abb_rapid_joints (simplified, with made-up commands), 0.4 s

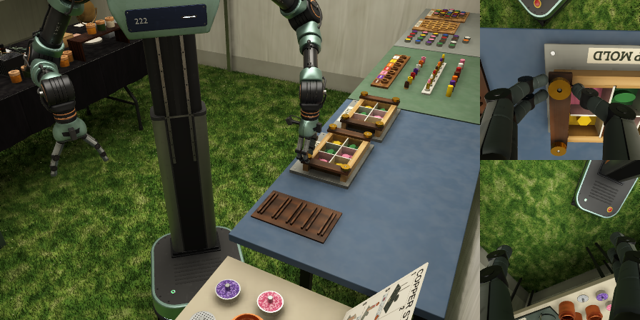R joints -28 33 131 29 -98 -91, 269 -309 192, 0 0 -100, -38 92 0, 126, tips 0 -75 146, 12 74 147, -12 74 147. L joints -42 47 109 38 -63 -28, 210 417 75, 0 0 -100, -73 68 0, 31, tips 0 24 145, 12 -23 146, -12 -24 147. Torso joints 931. Base. Camera 1404 -10 881, -83 13 -55, 18 98 -4
T_ROB_R: MoveAbsJ [-28.1,32.8,131.5,29.1,-97.9,-91.2], v10, fine, tool0;
T_ROB_R: g_MoveTo 126.1;
T_ROB_R: Set_thumb [0.0,-74.9,145.6];
T_ROB_R: Set_index [11.5,73.7,146.7];
T_ROB_R: Set_middle [-11.5,73.7,146.7];
T_ROB_L: MoveAbsJ [-41.7,46.5,109.0,37.6,-62.6,-27.8], v10, fine, tool0;
T_ROB_L: g_MoveTo 30.9;
T_ROB_L: Set_thumb [0.0,24.5,145.2];
T_ROB_L: Set_index [11.5,-23.5,146.4];
T_ROB_L: Set_middle [-11.5,-23.6,146.6];
Set_torso [931.3];
Set_base [0.0,0.0,0.0];

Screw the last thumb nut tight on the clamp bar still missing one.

T_ROB_R: Set_middle [-11.5,73.6,146.8];
T_ROB_L: MoveAbsJ [-41.8,46.4,109.0,37.6,-62.6,25.9], v10, fine, tool0;
T_ROB_L: Set_thumb [0.0,24.4,145.1];
T_ROB_L: Set_index [11.5,-23.6,146.3];
T_ROB_L: Set_middle [-11.5,-23.8,146.5];
Set_base [0.1,-0.1,0.0];
